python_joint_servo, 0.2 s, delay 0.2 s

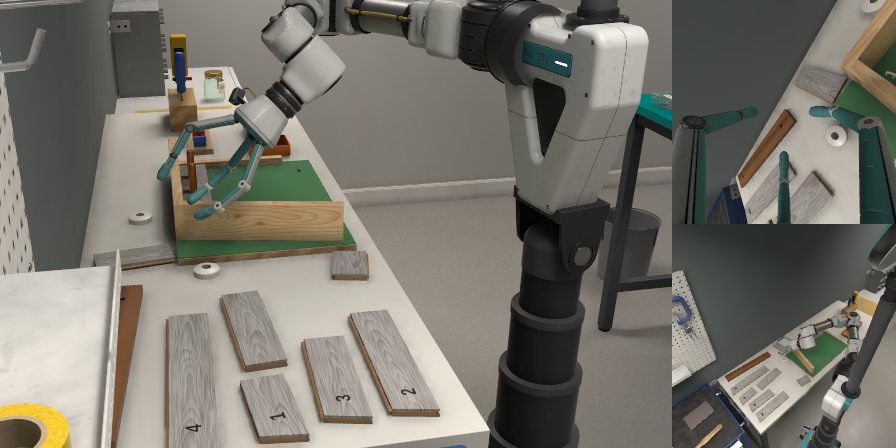R joints 93 70 -90 134 -136 71 79, 556 -235 145, 76 -1 -65, -64 12 -76, 84, tips 0 -48 200, 42 24 200, -42 24 200. Torso joints 416. Base. Camera 782 961 614, -35 -85 -40, -93 37 1
arm.servo_j([1.616, 1.214, -1.579, 2.331, -2.367, 1.248, 1.375])
arm.gripper.move(0.084)
arm.move_thumb(0.000, -0.048, 0.200)
arm.move_index(0.042, 0.024, 0.200)
arm.move_middle(-0.042, 0.024, 0.200)
torso.move(0.416)
base.move(0.000, 0.000, 0.000)

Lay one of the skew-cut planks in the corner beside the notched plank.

arm.servo_j([1.580, 0.895, -1.531, 2.237, -2.333, 1.315, 1.536])
arm.gripper.move(0.092)
arm.move_thumb(0.000, -0.053, 0.200)
arm.move_index(0.044, 0.026, 0.200)
arm.move_middle(-0.046, 0.026, 0.200)
